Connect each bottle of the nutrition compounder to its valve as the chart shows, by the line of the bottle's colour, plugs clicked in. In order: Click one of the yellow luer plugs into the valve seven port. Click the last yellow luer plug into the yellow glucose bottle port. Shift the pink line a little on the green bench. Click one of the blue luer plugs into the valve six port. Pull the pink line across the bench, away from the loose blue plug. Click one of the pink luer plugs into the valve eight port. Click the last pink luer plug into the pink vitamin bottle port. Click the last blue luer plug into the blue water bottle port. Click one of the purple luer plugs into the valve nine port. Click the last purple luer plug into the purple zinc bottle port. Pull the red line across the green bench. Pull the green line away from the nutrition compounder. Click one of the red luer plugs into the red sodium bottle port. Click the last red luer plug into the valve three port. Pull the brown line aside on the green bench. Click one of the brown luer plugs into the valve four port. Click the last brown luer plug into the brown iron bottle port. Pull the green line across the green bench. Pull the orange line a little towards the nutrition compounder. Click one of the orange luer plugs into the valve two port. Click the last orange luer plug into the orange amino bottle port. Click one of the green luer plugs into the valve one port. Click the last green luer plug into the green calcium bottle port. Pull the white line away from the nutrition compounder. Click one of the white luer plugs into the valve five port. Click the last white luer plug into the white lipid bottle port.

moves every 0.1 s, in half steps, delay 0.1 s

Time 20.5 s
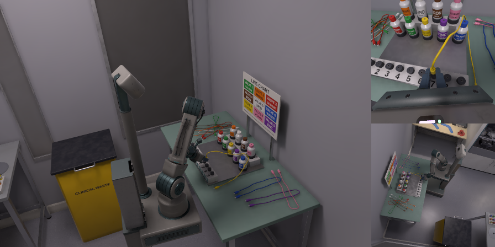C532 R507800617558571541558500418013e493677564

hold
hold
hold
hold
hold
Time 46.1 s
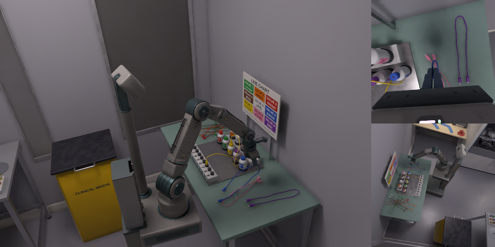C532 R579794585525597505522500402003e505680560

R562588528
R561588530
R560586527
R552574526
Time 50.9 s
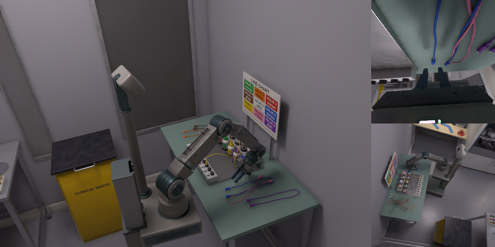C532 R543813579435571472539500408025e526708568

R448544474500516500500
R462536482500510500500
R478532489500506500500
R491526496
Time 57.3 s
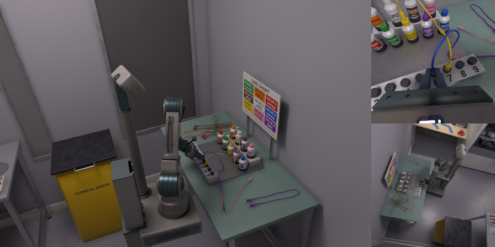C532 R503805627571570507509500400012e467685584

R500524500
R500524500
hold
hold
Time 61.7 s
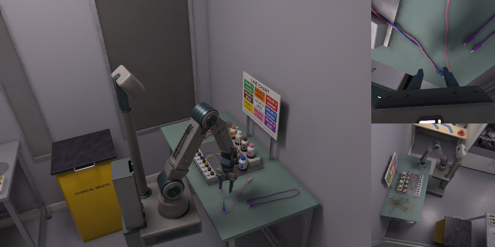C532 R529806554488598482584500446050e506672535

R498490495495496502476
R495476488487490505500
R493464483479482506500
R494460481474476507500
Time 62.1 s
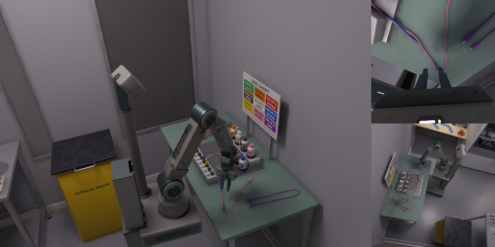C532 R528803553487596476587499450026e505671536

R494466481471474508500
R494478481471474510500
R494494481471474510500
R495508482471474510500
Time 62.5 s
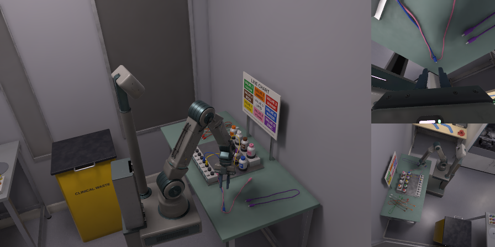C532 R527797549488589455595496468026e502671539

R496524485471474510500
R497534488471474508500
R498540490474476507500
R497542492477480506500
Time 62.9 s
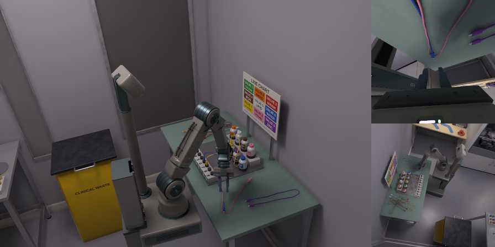C532 R526802546493577436599498486026e509678549

R499540497487490505500
R500538500495496502500
R500528500
R498518499e514514503
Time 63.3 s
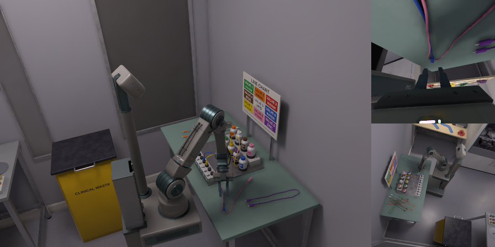C532 R526811546495571429600500493026e515687558

R500508500
hold
hold
hold
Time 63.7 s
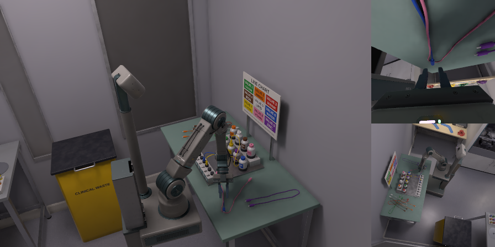C532 R526812546495571429600500493026e517689558

R501482498504504502491
R500462496505510503500
R501436489509518504500
R504428487511524505500
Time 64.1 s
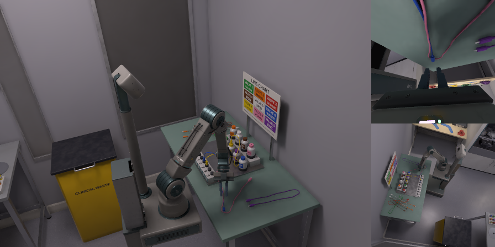C532 R526807545491572432599502489017e515685555

R523456489512526499500
R544498492512526493500
R551524496516524490500
R544530497519524489500
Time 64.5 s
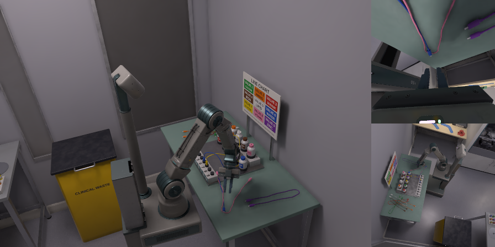C532 R532801543481579441596502471017e512679544

R529528496519520489500
R514526498517516493500
R504526500511510496500
R500526500
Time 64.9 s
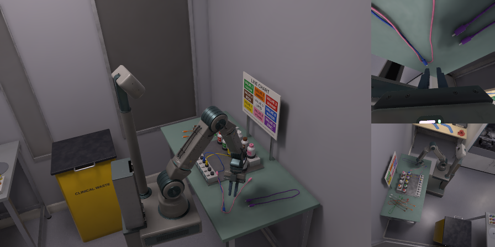C532 R537807542479587455591500458017e517680539

R500522500
R500514500
R500506500
hold
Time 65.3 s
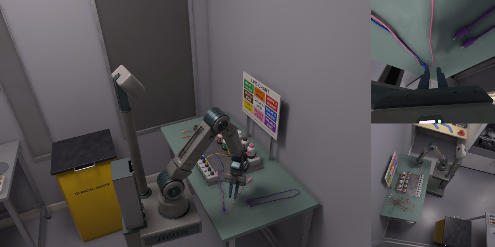C532 R537810542479587455591500458017e519682540

hold
hold
R493520488500502500500
R487540476500504500500
R484552470500504500500
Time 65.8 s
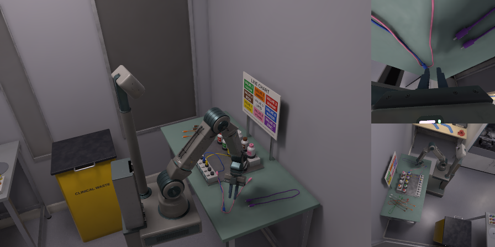C532 R537812542479587455591500458017e519683541

R486548473500504500500
R490540484
R496530494
R500522500
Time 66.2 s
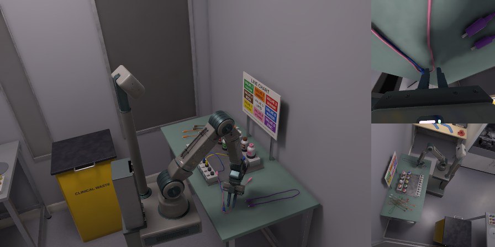C532 R534822536477587455589500455017e525688542

R500518500
hold
hold
hold
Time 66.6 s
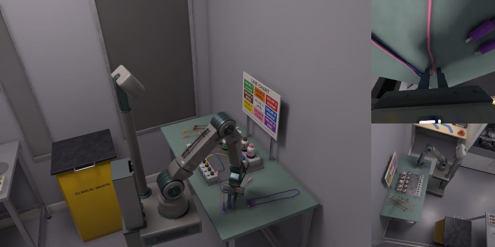C532 R534825536478587455589500455017e526691544

R501504498500500500483
R501502498
hold
hold
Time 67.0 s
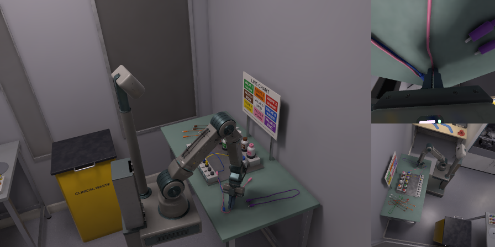C532 R534825537478587455589500455003e526691544

hold
hold
R505494480
R511484459500498500500
R522462437502494501500
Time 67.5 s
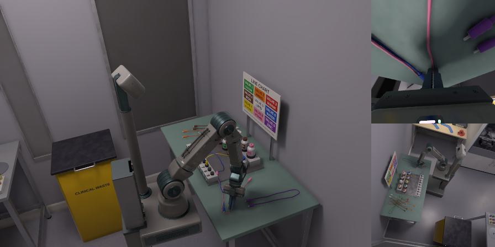C532 R535824534478587455589500455003e526690543

R526442428500492500500
R525424436500492500500
R522412451500492500500
R520402463500492500500
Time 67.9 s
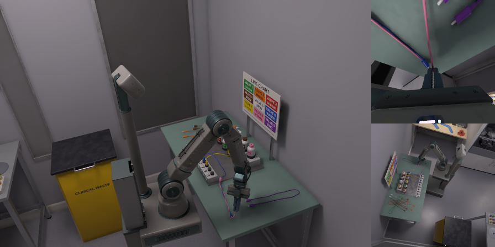C532 R540811521480587455592500460003e520681533

R519398469498492499500
R518398477497492501500
R517398484499492502500
R516398490500492500500
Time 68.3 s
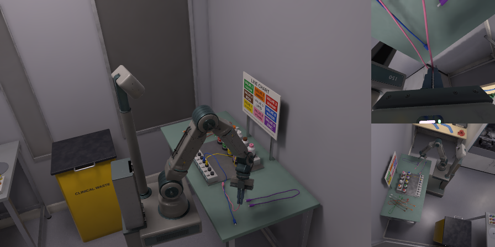C532 R543790515483587453594500466003e505670525

R515396492500492500500
R513394495499492502500
R516392494499492502500
R514394494500492500500
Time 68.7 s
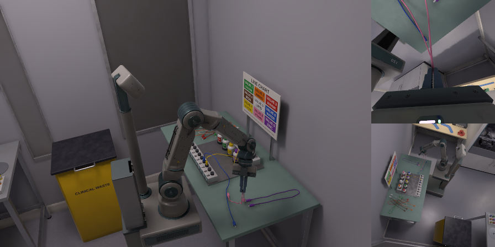C532 R546768514485587453596500471003e491663522

R514396494498492499500
R515398496498492499500
R518398500500492500500
R519394503500492500500
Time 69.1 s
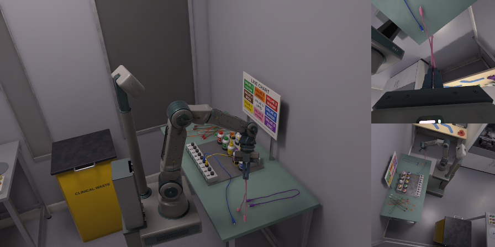C532 R549746513489587451597500477003e479660521

R518392504499492502500
R517394506500494500500
R519398507500494500500
R518398504500492500500
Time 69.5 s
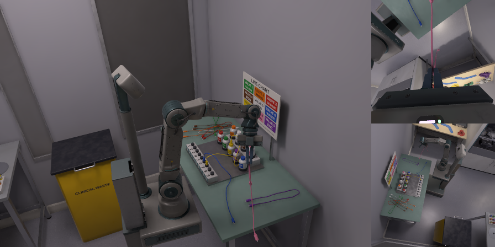C532 R553724513491587451598500482003e474659520

R518400504499492502500
R515412505498494499500
R513432504498494499500
R508462502
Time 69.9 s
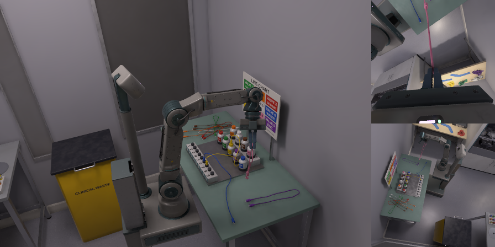C532 R556704515494587451599500487003e474659520

hold
hold
hold
R500500500
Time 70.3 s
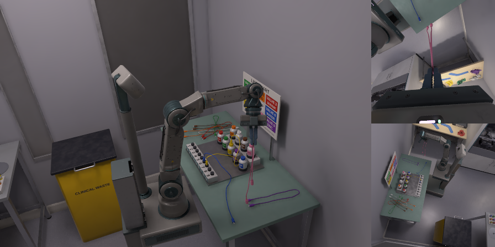C532 R556701515494587450599500488003e475659520

hold
hold
hold
hold
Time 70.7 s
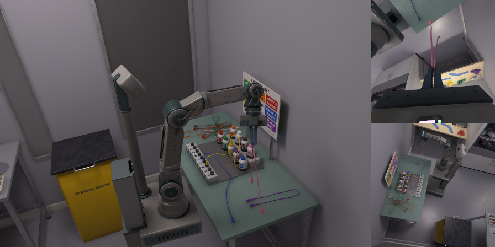C532 R557701515494587450599500488003e475659520

hold
hold
hold
hold
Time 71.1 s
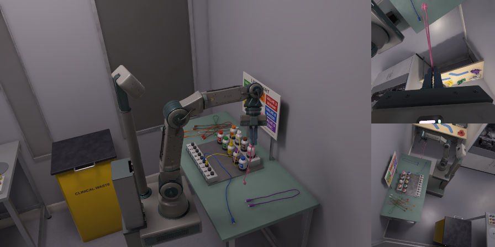C532 R557701515494587450599500488003e475659520

hold
hold
hold
hold
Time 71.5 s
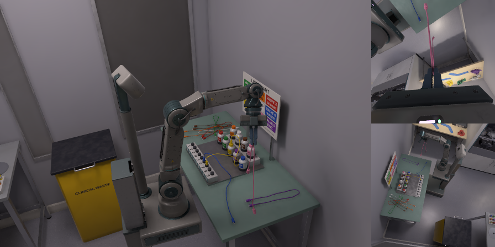C532 R557701515494587450599500488003e475659520

hold
hold
hold
hold
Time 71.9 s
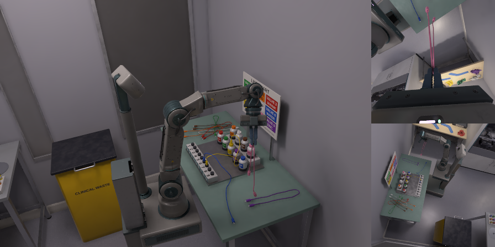C532 R557701515494587450599500488003e475659520

hold
hold
hold
hold
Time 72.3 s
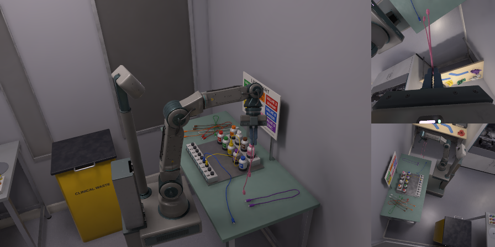C532 R557701515494587450599500488003e475659520

hold
hold
hold
hold
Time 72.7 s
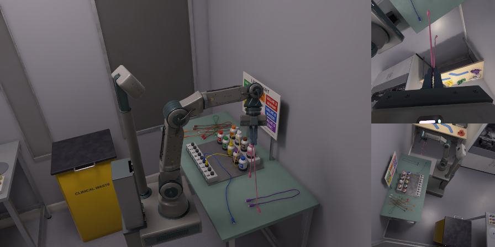C532 R557701515494587450599500488003e475659520

hold
hold
hold
hold
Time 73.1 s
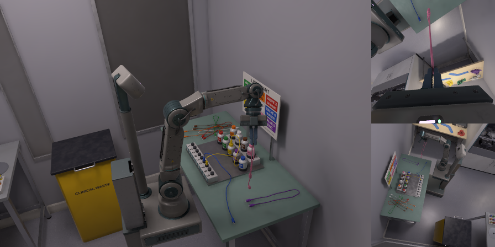C532 R557701515494587450599500488003e475659520

hold
hold
hold
hold
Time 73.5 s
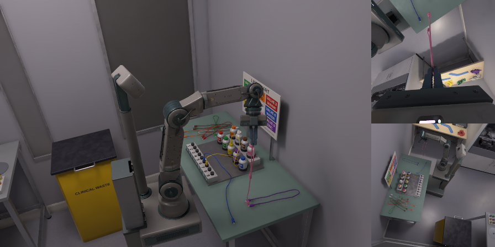C532 R557701515494587450599500488003e475659520

hold
hold
hold
hold
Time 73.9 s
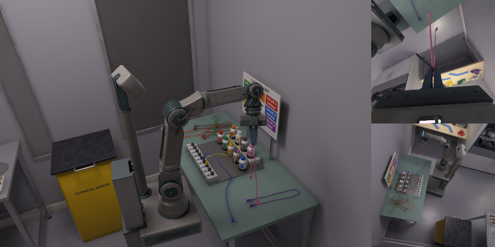C532 R557701515494587450599500488003e475659520

hold
hold
hold
hold
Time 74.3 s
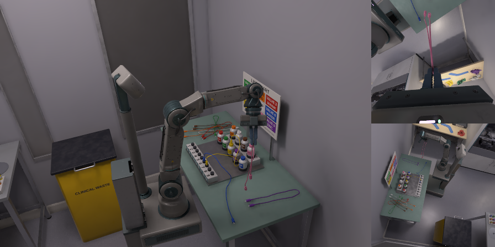C532 R557701515494587450599500488003e475659520

hold
hold
hold
hold
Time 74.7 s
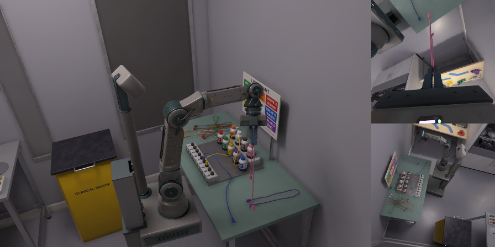C532 R557701515494587450599500488003e475659520

hold
hold
hold
hold
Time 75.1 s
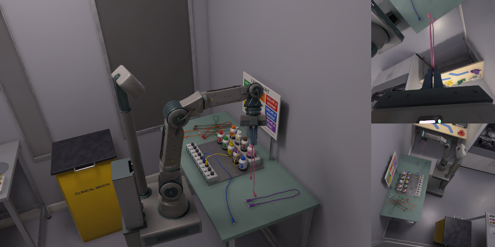C532 R557701515494587450599500488003e475659520

hold
hold
hold
hold
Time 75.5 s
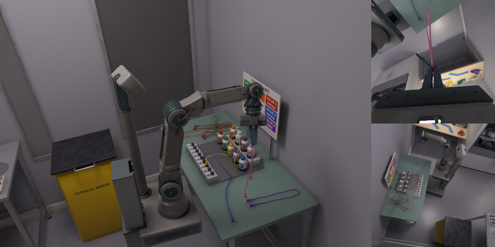C532 R557701515494587450599500488003e475659520

hold
hold
hold
hold
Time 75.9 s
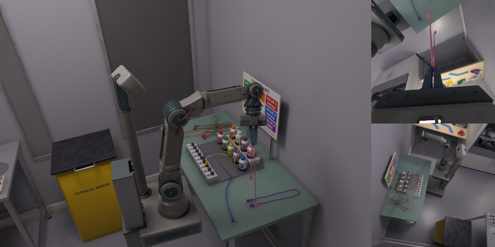C532 R557701515494587450599500488003e475659520

hold
hold
hold
hold
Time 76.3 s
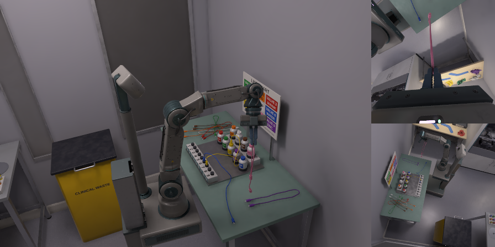C532 R557701515494587450599500488003e475659520

hold
hold
hold
hold
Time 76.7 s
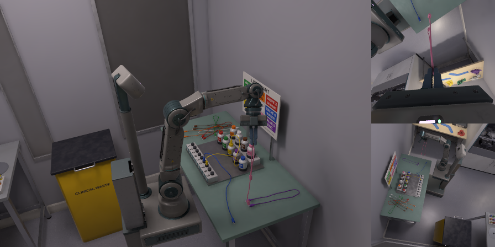C532 R557701515494587450599500488003e475659520

hold
hold
hold
hold
